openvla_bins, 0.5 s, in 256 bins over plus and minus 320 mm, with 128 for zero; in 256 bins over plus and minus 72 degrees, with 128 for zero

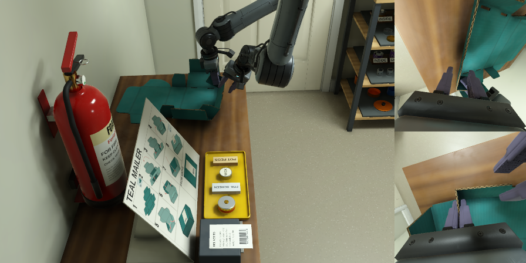R 80 -213 1742, 23 72 66, -9 69 -72, 6. L 115 -180 1655, -38 45 81, -88 -43 -18, 36. Base. Camera 1025, -7 -75 -65

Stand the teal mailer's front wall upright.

128 128 128 128 129 128 0 124 133 134 128 128 128 0 128 128 128
